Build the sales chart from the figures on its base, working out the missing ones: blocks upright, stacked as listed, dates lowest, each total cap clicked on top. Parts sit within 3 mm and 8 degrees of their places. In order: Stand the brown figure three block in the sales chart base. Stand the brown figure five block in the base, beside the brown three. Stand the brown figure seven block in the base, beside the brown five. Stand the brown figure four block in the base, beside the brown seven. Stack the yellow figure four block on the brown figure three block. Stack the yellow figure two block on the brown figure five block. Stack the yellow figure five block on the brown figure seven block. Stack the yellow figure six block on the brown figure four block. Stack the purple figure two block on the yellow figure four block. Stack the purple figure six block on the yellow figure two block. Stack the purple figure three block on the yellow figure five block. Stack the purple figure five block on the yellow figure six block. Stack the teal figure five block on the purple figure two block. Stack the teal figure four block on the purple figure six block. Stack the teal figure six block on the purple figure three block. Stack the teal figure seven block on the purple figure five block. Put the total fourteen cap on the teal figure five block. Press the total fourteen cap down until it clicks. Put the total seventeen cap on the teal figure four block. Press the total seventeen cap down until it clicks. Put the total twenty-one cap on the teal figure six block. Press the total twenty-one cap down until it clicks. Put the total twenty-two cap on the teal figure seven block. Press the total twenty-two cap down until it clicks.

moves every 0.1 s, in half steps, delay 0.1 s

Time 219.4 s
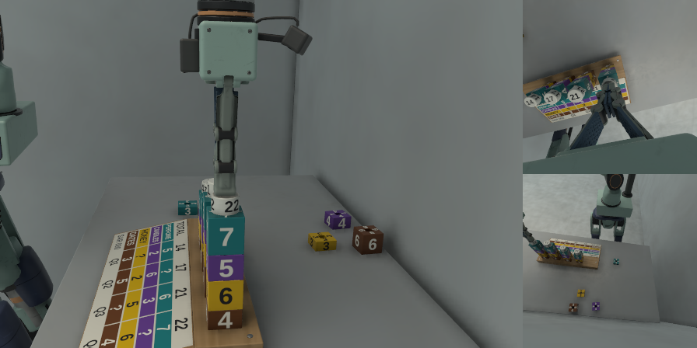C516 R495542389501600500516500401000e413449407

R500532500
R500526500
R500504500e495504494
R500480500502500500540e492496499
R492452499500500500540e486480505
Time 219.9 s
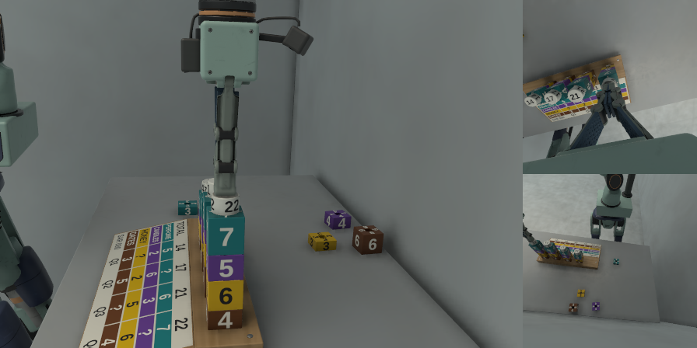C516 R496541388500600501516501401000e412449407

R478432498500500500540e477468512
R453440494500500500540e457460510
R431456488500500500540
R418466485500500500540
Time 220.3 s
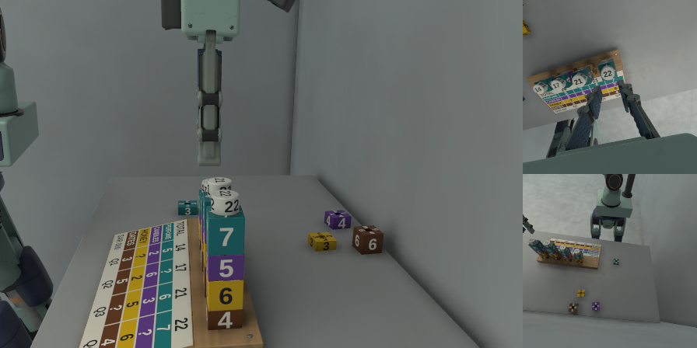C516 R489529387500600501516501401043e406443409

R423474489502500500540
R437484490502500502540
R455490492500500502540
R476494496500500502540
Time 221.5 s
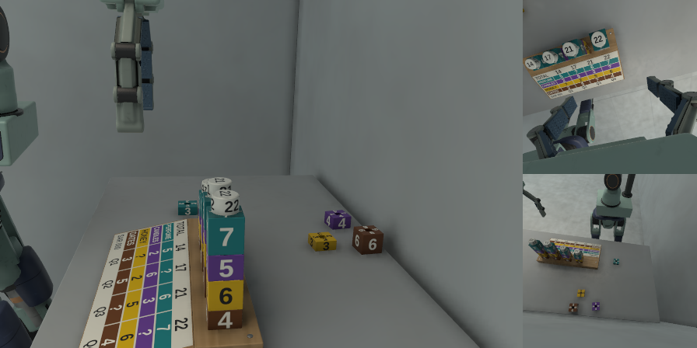C516 R471523384500600501516501401138e390433413

hold
hold
hold
hold
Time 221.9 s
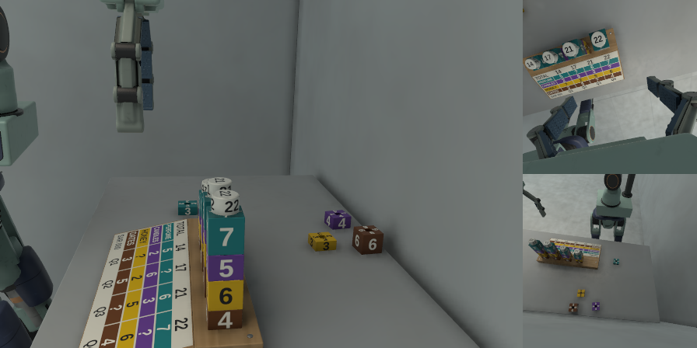C516 R471523384500600501516501401138e390433413

done
